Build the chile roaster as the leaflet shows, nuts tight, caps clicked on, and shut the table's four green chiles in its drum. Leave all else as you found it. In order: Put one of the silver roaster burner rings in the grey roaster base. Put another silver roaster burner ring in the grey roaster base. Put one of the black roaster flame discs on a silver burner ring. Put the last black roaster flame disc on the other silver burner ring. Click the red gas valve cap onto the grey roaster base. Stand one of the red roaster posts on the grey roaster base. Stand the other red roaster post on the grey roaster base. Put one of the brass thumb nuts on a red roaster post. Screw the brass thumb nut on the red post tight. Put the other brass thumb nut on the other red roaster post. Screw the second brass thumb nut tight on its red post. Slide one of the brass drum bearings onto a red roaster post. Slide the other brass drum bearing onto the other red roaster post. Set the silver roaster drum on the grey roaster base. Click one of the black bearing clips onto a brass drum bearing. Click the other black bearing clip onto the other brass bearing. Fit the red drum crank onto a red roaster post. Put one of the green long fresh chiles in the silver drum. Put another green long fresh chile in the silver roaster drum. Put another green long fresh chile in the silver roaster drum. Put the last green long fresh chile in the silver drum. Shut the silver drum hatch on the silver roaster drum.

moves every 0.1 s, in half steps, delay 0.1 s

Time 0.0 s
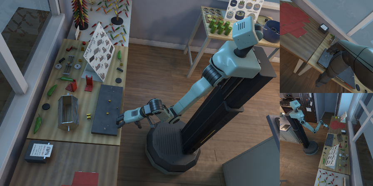C555 R524791380500600500400500500115t519487648i527625649m505626650r484626645e599801410

hold
Rm500498500
Ri497500500m500477498r500488501
Ri495500500m501448482r500451492
Ri493500499m502436455r502430465
Rm502455450r503442438
Rm502481466r503474446
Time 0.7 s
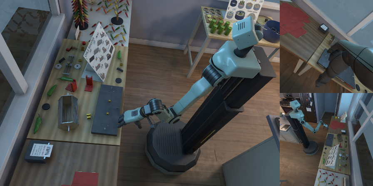C555 R524791380500600500400500500091t519487648i522623649m506571629r483574634e599801410

Rm501496487
Rm500499493r500500492
Ri500501500m500500494
R493508512502506499500t500503501i500497500
R482520531505514496500t500507501i500493500
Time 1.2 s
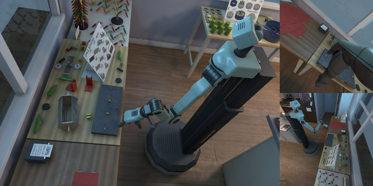C555 R524791380500600500400500500081t520487647i520621650m508552591r486548580e599801410

R468534552511522495500t500510501i500491500
R456548574514532491500t500511500i500491500
R448558589515540489500t500510500i500490500
R444560597517542488500t500510500i500490500
R445558594517540488500t500510500i500495500
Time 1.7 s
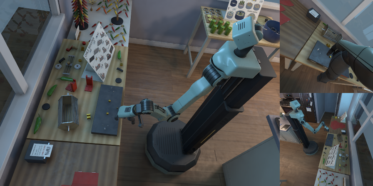C555 R516800394507599508402505521062t520500649i520609650m508553590r486548580e597801414

R448556589515538489500t500510500i500495500
R458546574512530490500t500504500
R470532553508522493500t500503500
R484518530505514496500t500508500i500491500m500500498r500500498
R495506510t500501500i499500500m501500500r500500499
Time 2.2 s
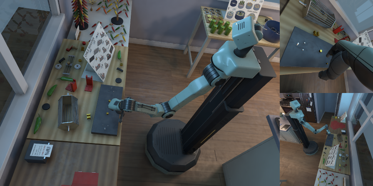C555 R503815418524596515417512555045t520512649i520599650m508553590r486548580e588797419

Rm500500501
Ri500504500m500500501r500500501
hold
R500494500
R500482500e500482500
